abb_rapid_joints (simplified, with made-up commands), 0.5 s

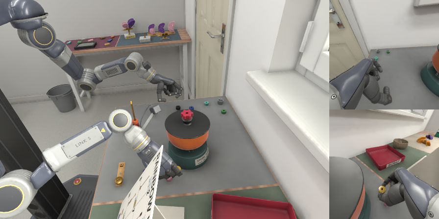R joints 18 38 -61 78 -9 -76 110, 620 -101 59, 41 28 -87, 57 -82 0, 9, tips 15 29 124, 15 62 125, 7 44 64, -10 41 57, -22 41 52. L joints 58 30 -62 95 23 -62 50, 572 244 93, 25 -43 -87, -87 -50 0, 29, tips 16 -16 107, 16 -77 108, 6 -43 74, -10 -40 66, -21 -39 60. Torso joints 549. Base. Camera 676 -497 585, -15 80 -58, 99 12 -8
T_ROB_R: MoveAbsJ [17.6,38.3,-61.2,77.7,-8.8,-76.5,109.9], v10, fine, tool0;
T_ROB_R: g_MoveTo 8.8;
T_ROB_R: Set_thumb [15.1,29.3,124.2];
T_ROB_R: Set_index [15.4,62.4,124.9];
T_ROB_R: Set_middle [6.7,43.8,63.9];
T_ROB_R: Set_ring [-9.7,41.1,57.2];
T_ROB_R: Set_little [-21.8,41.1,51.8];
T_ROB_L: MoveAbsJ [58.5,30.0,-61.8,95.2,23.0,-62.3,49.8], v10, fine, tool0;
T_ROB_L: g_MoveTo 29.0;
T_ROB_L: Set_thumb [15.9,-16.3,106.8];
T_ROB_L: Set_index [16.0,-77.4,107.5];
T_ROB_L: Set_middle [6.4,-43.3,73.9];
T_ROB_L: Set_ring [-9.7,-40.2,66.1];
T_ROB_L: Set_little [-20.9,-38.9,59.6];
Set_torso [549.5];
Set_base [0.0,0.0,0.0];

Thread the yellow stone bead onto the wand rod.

T_ROB_R: MoveAbsJ [26.7,32.0,-68.6,102.0,-4.0,-81.0,92.4], v300, fine, tool0;
T_ROB_R: g_MoveTo 0.0;
T_ROB_R: Set_thumb [16.9,43.7,120.1];
T_ROB_R: Set_index [17.7,48.8,120.9];
T_ROB_R: Set_middle [6.6,44.3,63.4];
T_ROB_R: Set_ring [-10.7,42.8,55.7];
T_ROB_R: Set_little [-21.8,41.8,50.9];
T_ROB_L: MoveAbsJ [58.4,30.1,-61.7,95.1,23.0,-62.3,49.8], v10, fine, tool0;
T_ROB_L: g_MoveTo 29.6;
T_ROB_L: Set_thumb [15.4,-16.3,107.4];
T_ROB_L: Set_middle [6.4,-43.3,74.0];
T_ROB_L: Set_ring [-9.7,-40.3,65.4];
T_ROB_L: Set_little [-20.6,-38.9,59.6];
Set_base [0.1,0.0,0.0];
